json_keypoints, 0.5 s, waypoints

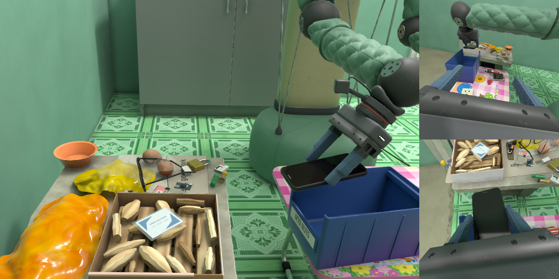R 816 -298 163, 9 -61 -79, -99 -14 0, 73. L 616 75 228, 19 -96 -18, -98 -17 -13, 110. Camera 1405 -564 503, -90 8 -43, 6 100 4
{"right": {"points": [805.7, -224.1, 256.9, 861.7, -291.2, 162.6, 770.0, -304.0, 162.6]}, "left": {"points": [593.1, 190.4, 250.1, 552.5, 63.6, 220.0, 679.6, 85.7, 236.5]}}

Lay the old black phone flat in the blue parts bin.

{"right": {"points": [809.6, -166.1, 259.2, 861.0, -226.1, 160.1, 781.1, -239.3, 159.7]}, "left": {"points": [592.9, 190.3, 250.2, 552.4, 63.6, 220.0, 679.5, 85.7, 236.6]}}
